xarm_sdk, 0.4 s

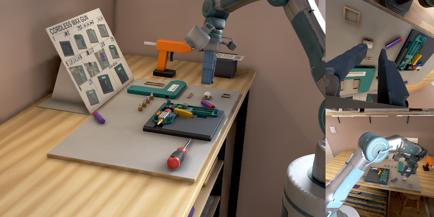R 469 -414 82, 1 32 -95, 2 95 32, 32. Base. Camera 202 1349 628, 22 -91 -35, -97 -25 5
arm.set_servo_cartesian([469.3, -414.4, 82.2, 161.5, 0.3, 178.6])
arm.set_gripper_position(304)
base.move(0.0, 0.0, 0.0)

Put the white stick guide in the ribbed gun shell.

arm.set_servo_cartesian([463.5, -429.7, 67.4, 162.1, 0.1, 178.6])
